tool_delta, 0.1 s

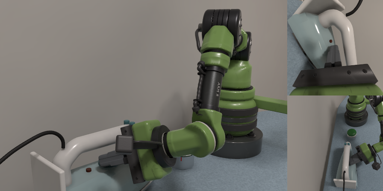R -60 243 492, -86 37 34, -24 -90 37, 0. Camera 1221, 0 25 97, 100 0 0

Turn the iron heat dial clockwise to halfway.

R502499503500500500500
